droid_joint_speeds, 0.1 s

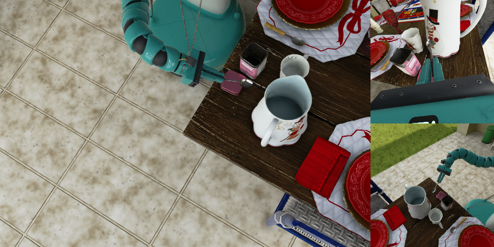R joints -9 18 -25 15 27 -29 121, 475 442 161, -28 85 -45, 94 33 2, 7. Torso joints 559. Camera 933 730 1488, -19 -22 -96, -51 85 -9

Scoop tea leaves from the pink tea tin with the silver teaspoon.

[-0.10, 0.10, -0.13, 0.04, -0.31, -0.28, 0.17, 1.00, 0.000]
